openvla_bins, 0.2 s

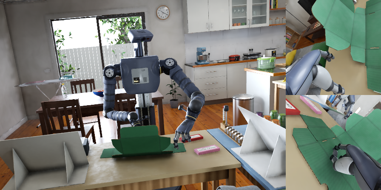R 24 337 1559, 19 98 3, 42 -5 -91, 0, tips 33 78 94, 29 110 121, 5 41 64, -10 37 59, -22 38 55. L 225 269 1316, 11 96 24, 80 -23 56, 89, tips 15 5 125, 24 -99 125, 6 -99 125, -10 -40 66, -22 -39 60. Base. Camera 659, -9 -97 -21

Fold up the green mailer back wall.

128 128 128 128 128 128 0 128 128 128 128 128 128 128 128 128 128 128 128 128 128 128 117 138 126 128 154 134 236 128 128 128 128 128 128 128 128 128 128 128 128 128 128 128 128 128 128
